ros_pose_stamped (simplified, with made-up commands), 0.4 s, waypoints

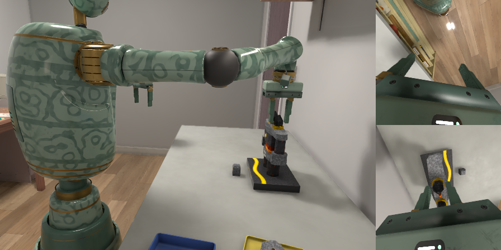R 563 -441 222, 1 0 -100, -81 58 0, 38. L 382 220 183, 0 0 -100, -15 99 0, 110. Base. Camera -141 -972 422, 53 80 -26, 84 -55 2
right_pose: {position: {x: 0.5626, y: -0.4412, z: 0.2219}, orientation: {x: -0.457, y: 0.890, z: 0.000, w: 0.004}}
right_gripper: {position: 0.0381}
left_pose: {position: {x: 0.3821, y: 0.2196, z: 0.1833}, orientation: {x: -0.074, y: 0.997, z: -0.001, w: 0.001}}
left_gripper: {position: 0.1100}
base: {forward: 0.0000, left: 0.0000, turn_left: 0.000}

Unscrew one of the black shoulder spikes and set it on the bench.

right_pose: {position: {x: 0.5623, y: -0.4419, z: 0.2215}, orientation: {x: -0.092, y: 0.996, z: -0.001, w: 0.003}}
left_pose: {position: {x: 0.3819, y: 0.2196, z: 0.1834}, orientation: {x: -0.074, y: 0.997, z: -0.001, w: 0.001}}
